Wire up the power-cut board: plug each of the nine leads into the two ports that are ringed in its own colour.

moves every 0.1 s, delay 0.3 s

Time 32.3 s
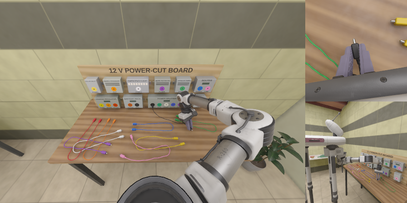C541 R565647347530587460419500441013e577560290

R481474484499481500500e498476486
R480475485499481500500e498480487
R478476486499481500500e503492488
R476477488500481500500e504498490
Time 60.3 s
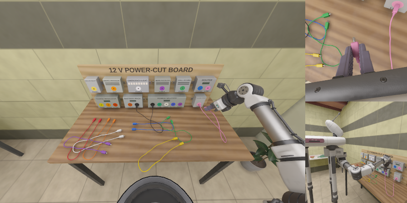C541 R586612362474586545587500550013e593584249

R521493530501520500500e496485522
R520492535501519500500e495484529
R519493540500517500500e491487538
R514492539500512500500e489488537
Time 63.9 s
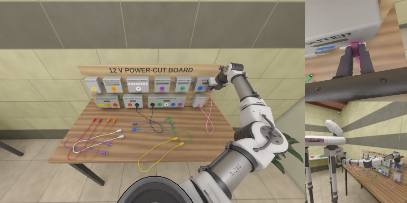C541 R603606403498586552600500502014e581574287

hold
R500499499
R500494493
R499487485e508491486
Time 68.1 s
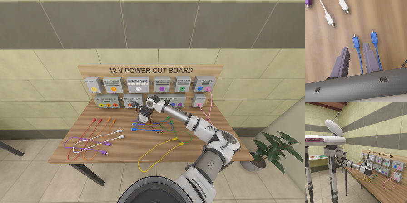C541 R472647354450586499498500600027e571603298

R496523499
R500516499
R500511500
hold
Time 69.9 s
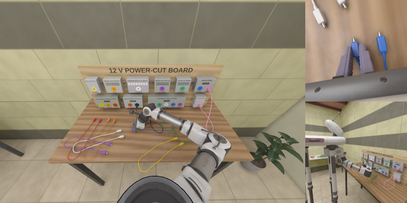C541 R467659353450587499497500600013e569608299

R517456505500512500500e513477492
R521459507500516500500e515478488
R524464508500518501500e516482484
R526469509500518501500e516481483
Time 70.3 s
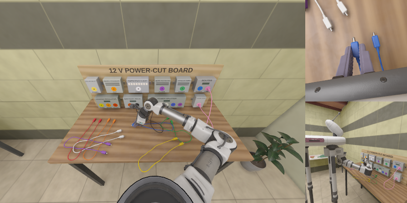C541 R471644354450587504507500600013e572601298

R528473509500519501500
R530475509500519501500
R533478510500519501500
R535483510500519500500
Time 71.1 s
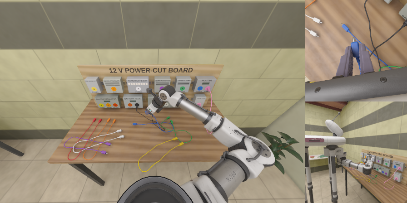C541 R496623362458586530558500582013e584589282

R538509513500519500500e506501484
R537512513500519500500e506503484
R535515513501519500500e504504487
R534518513501519500500e502506491
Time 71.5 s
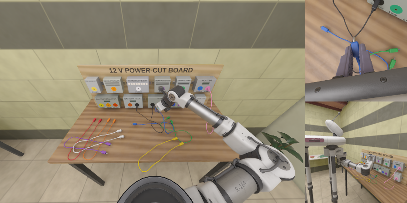C541 R512624367467586540578500563013e587588274

R532520514500519500500e502507493
R531521515500519500500e500509497
R529522517500519500500e498510502
R528523519500519500500e497508506
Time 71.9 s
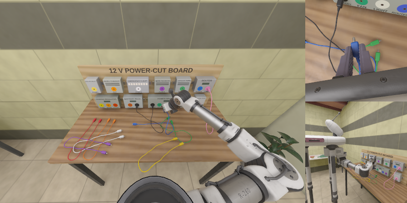C541 R526631373479585548592500540013e588591270

R527524525500518500500
R526523529501517500500
R519518531501512500500
R511511529500506500500
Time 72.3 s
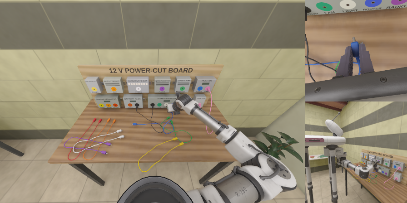C541 R538641381492585551599501513013e587595272

R505504523500502499500
R501501514
R500500507
hold
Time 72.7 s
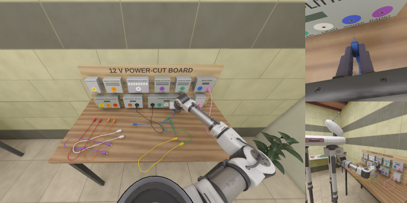C541 R544646393499585552600500502013e583598280

hold
hold
R500500506e498495506
R500499511499499500500
R500499512
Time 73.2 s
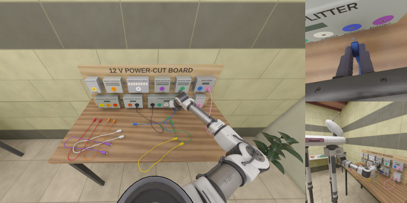C541 R544646395499585553600500502013e583598282

R501500510
R500500509
R500500508
R500500510
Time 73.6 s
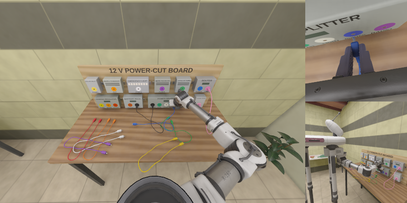C541 R544646398499586552600500503013e581596286

R499500511
R499500511
R499501509
R500501509
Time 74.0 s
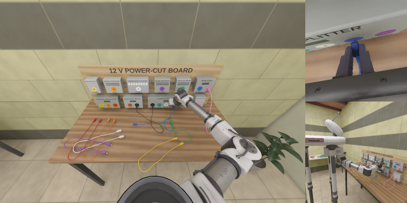C541 R544646401499586551600500503013e580596289

hold
hold
R500500505
R500500501503500500514
hold
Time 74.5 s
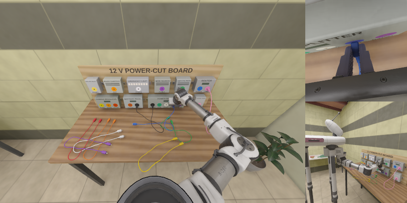C541 R544646402499587550600500502013e579596290

hold
hold
hold
R500500499
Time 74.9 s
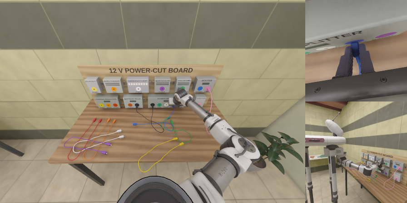C541 R544646402499586551600500502027e580596288

R500499498
R500494493
R499487486
R495479476500496500500e512488481
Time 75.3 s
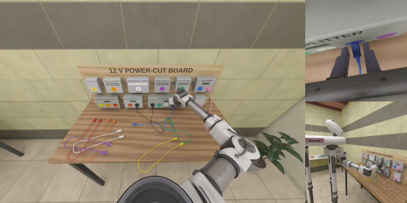C541 R544646401499586552600500502027e580597288

R489475469500492500500e514487476
R483479470500487500500e511491479
R477486476500483500500e507496485
R474493482499480500500e503499493
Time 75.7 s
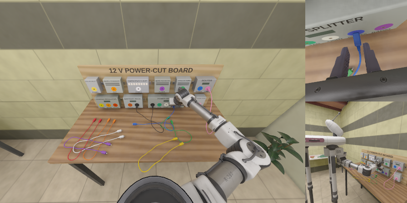C541 R542639392496585552600500508027e584593281

R473496485499480500500e501502497
R472498486500480500500e500502499
R471500487500480500500e499501502
R471502488499480500500
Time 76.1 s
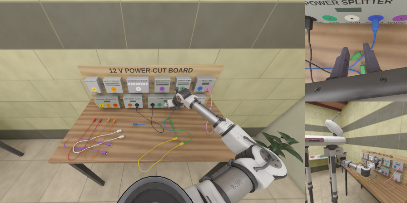C541 R532634384483586549594500533027e586592277

R470502489499480500500
R470503490500481500500
R470504491500481500500
R471505491500480500500
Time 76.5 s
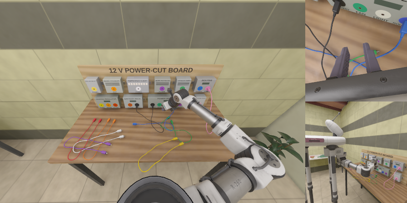C541 R520635378470586541581500559027e585593278

R471505491500480500500e493504513
R471506491500481500500e492503514
R470506492500481500500e491503516
R470507492500481500500e489505518
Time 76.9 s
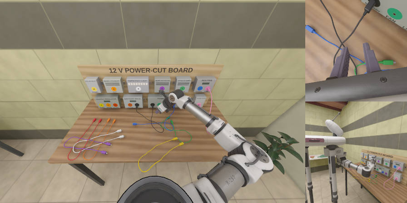C541 R507636375460586531561500579027e583596282

R470507493500480500500e488505519
R470507493500480500500
R470507493500481500500
R469508492500481499500
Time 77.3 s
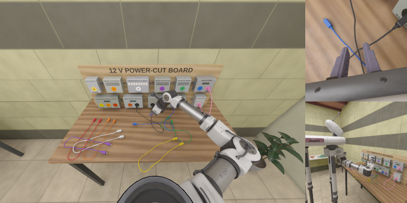C541 R495639371453586519537500593027e579598290

R469508493500481499500
R468508493500484500500e483501521
R470507494500489500500
R478505495
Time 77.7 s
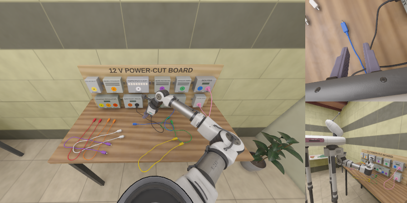C541 R482642368450587505509500600027e572600298

R486503497500498500500
R493502499
hold
R500500500
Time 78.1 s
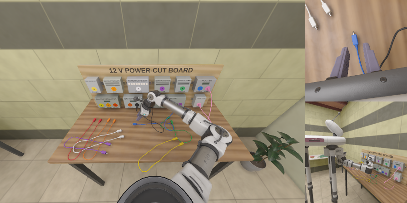C541 R473645366450587500499500600027e567600304

hold
R500501500
R496507499
R491514498
R488521498
R489525498
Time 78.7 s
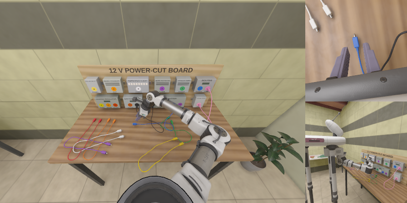C541 R472645366450586500499500600027e567601304

R493525498e495509501
R497522499
R499516500
R500511500
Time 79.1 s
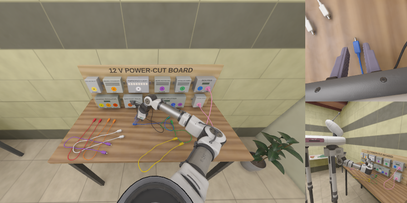C541 R467654365450586499498500600027e564606305

R500505500
hold
R500500500
R500500500500500500473
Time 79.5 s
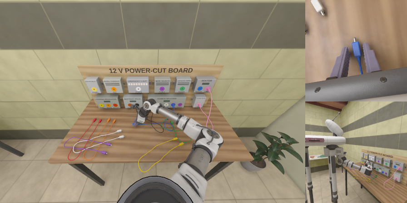C541 R467661365450586499498500600027e564609304

hold
hold
hold
hold
hold
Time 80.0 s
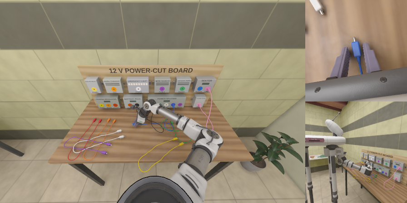C541 R467661365450586499498500600018e564609304

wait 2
R500490501
R502480500
R511468497500501500500
R521462495499502500500e517480490
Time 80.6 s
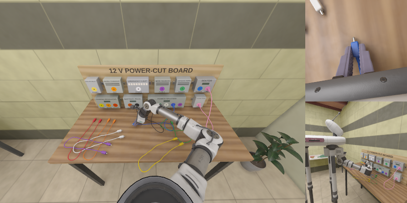C541 R467660365450586499499500600013e564608304

R533461492499506500500e524479481
R541465490500509500500e529482471
R546470488500513500500e531488462
R548472487500516500500e529488459
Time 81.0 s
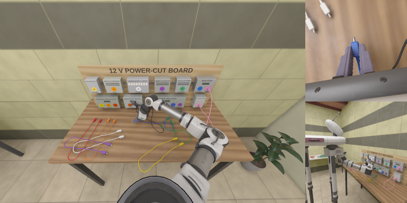C541 R473647364450586500501500600013e570601300

R548474487500518501500e527489456
R549475486500518501500e525489453
R550476486499518501500e521490453
R550476485499519500500e517489454
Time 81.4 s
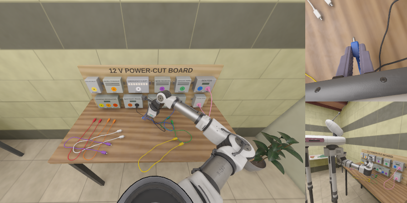C541 R492634359451586511521500598013e582596283

R549476484500519500500e515490451
R550477484500519500500e512488452
R551477485500519500500e509489453
R551477486500518500500e505490458
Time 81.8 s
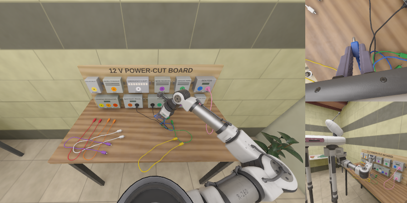C541 R513624353455586524547500588013e590592263

R551477488500518500500e503491461
R552478492500519501500e501489466
R553479502500520501500e500487478
R553482513500520500500e500485491
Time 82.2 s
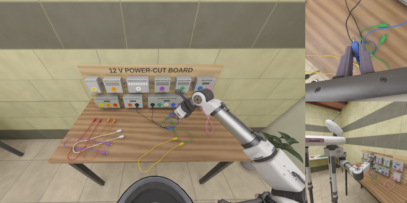C541 R534614347463586536569500572013e593587245

R548488526500519500500e501487507
R543494537501519500500e501489518
R539498544501520500500e500489526
R537501546501520499500e499489530
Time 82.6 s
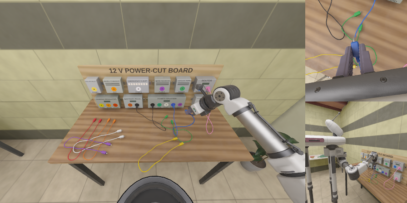C541 R555606349474586544587501550013e593582240

R537501546501520499500e497488534
R537502545501519499500e496491534
R536502546501516500500e494494537
R532501547500512500500e491493542
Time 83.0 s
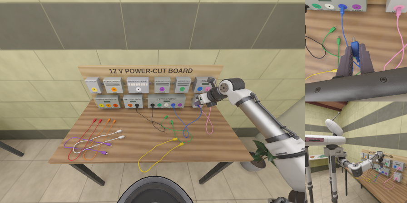C541 R572606367487585551597500524013e592578252

R522502543500507500500e490497538
R512501536501504499500e490496534
R504501525
R500501516
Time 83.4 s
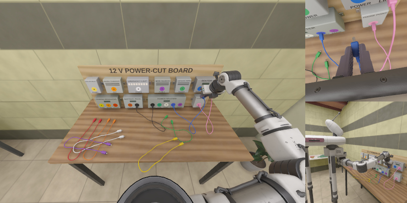C541 R586605385497585552600501504013e589574268

R499500508
R499500503
hold
hold
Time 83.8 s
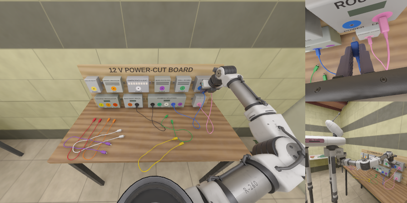C541 R588605395499585553600500501013e587573275

R500501503
R501501506499499500500
R501501508
R501501508
R500501508
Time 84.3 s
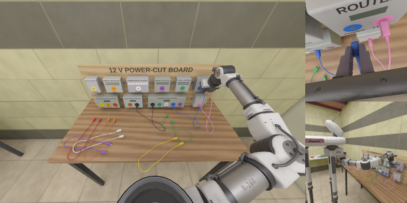C541 R588605396499585553600500502013e586574277

R500500508
R499500509
R500500509
R500500509500500500500
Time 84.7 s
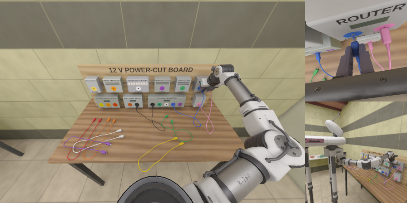C541 R588606400499585552600500502013e585574280

R500500510
R500500511
R500501508
R500501509
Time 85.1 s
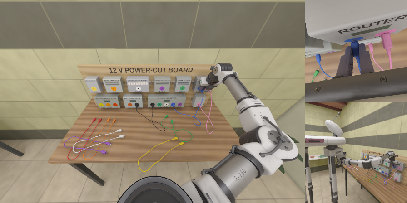C541 R589606403499586551600500502013e583574284

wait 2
R500500505
R500500501503500499514
R500499500
Re502498497
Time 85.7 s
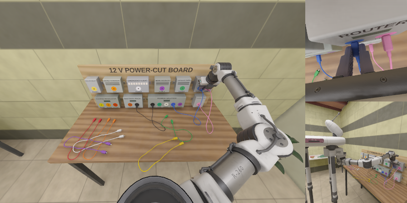C541 R589605403499587550600500502013e583573285

hold
hold
hold
R500500499
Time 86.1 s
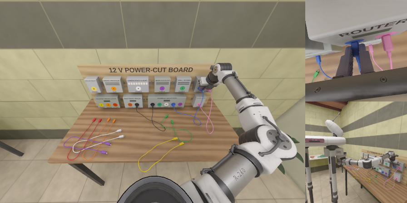C541 R589606402499586552600500502017e583573284

R500494493
R499488486
R493483476500502501500
R484484469500504501500e511489470
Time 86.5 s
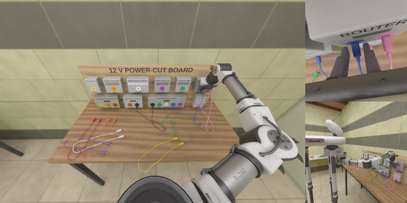C541 R588605402499585552600500502027e584573282

R472497470499508500500
R461512477499513500500
R455524485499516500500
R456528490499516501500e499496502
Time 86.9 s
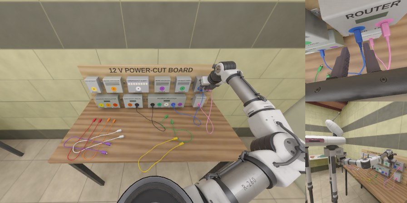C541 R584600392501585553600500498027e588570272

R457532493499516501500e496497511
R458534495499517501500e494501518
R459536496499517501500e492504523
R460537497499517501500
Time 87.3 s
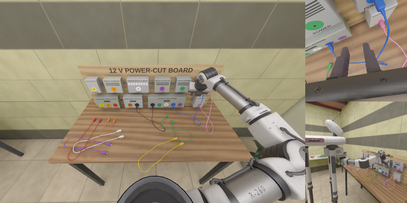C541 R567610385513586550597500476027e588569271

R460537497499517501500
R460537497499517500500
R460536496499516500500e482514535
R460535496499514501500e481515533
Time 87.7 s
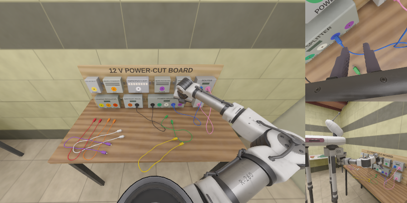C541 R550625384524586545588500453027e583572283

R465529496500509501500e484513525
R472523496
R482515496500501500500
R488508498
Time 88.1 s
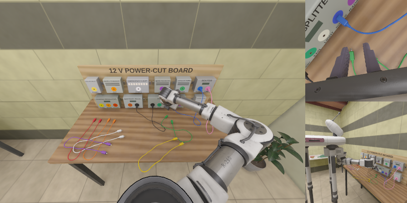C541 R533639382532587538576500435027e576578296

R495505499
R498502500
hold
hold
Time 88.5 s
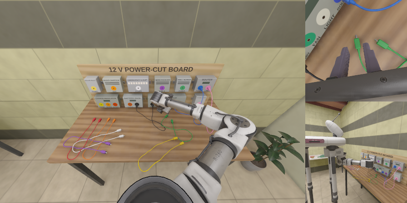C541 R526643381533586538575500434027e574579299

R503507503500501500500
R507515505
R508522507499502500500
R508524507499503500500
R505525505e497512503
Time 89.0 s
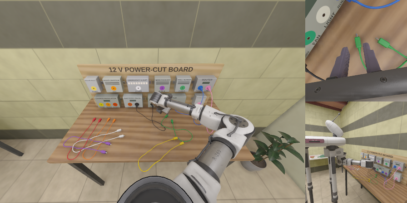C541 R527645381533587537575500433027e573581300

R503522502e498508502
R501516500
R500510500
R500504500
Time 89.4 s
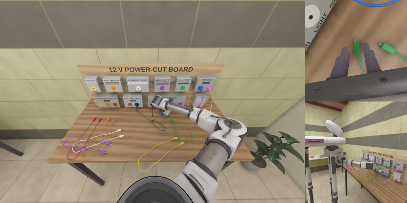C541 R529656384534587535573499431027e572587301

hold
R500500500
R500500500500500500473
hold
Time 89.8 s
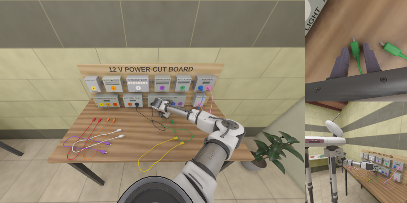C541 R530658384534587536573499431027e572587301

hold
hold
hold
hold
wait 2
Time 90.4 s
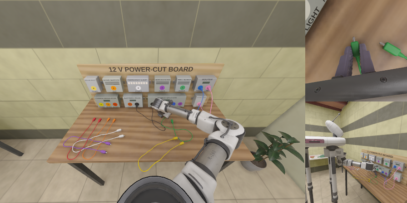C541 R530658384534587536573499431013e572587301

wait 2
R500491500
R500481500501499501500
R499473497501494500500
R498470494501487499500e512480487
R496470493501483499500
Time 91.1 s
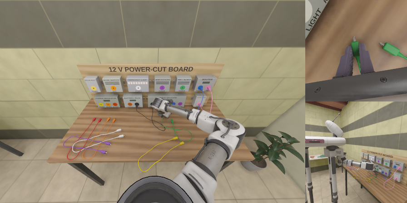C541 R529655384534587536573500432013e573586300

R494473494501481500500
R488480495501480499500
R483485498501480499500e505488491
R479494503501480499500
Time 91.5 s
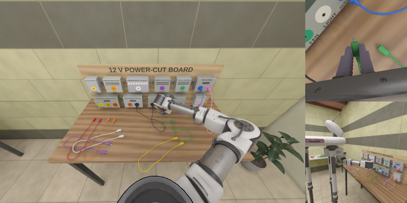C541 R528644381526586544586500449013e578579294

R478501509501480500500
R480507514502480500500
R485510518502481500500
R490510521501484500500e496506507
